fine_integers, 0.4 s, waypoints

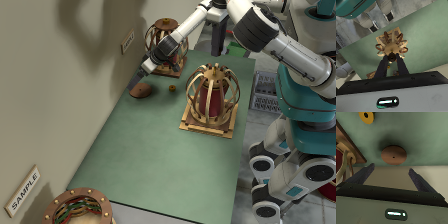R 695 -131 69, 52 -23 -82, 40 92 0, 128. L 376 -1 321, 0 0 -100, 40 92 0, 29. Base. Camera 412 1019 958, 10 -73 -68, -99 -13 -1
69479,-13066,6884,5118,24890,-1637,12800,37567,-58,32062,6418,30746,15,2869,0,0,0

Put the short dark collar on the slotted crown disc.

69388,-12849,3263,5126,24889,-1636,12000,37624,-72,27873,6429,30740,15,22,-7,-3,0
